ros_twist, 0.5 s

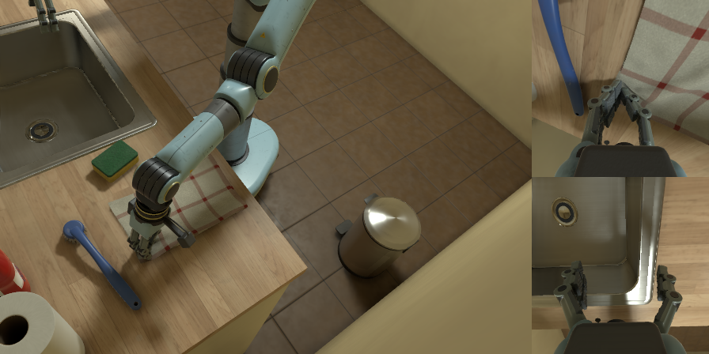R 554 -242 52, 16 0 -99, 0 -100 0, 104. L 630 521 12, 22 7 -97, -93 -30 -23, 0. Camera 747 888 900, -43 -36 -83, -80 58 17

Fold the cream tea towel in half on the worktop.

right_twist: {linear: {x: 0.000, y: 0.000, z: 0.000}, angular: {x: 0.00, y: 0.00, z: 0.00}}
right_gripper: {position: 0.104}
left_twist: {linear: {x: 0.033, y: -0.026, z: 0.084}, angular: {x: 0.03, y: -0.28, z: -0.02}}
left_gripper: {position: 0.020}
